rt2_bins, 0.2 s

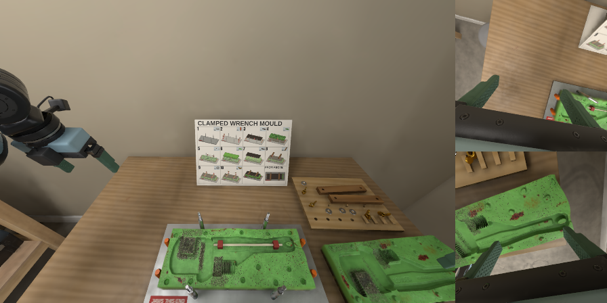R 269 -611 119, -1 0 -100, -1 -100 0, 110. L 430 356 296, 22 0 -98, 0 -100 0, 110. Base. Head 0 40. Camera 155 0 580, 77 0 -64, 0 -100 0

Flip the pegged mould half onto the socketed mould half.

0 122 137 126 128 128 128 0 128 128 128 128 128 128 0 128 128 128 128 128
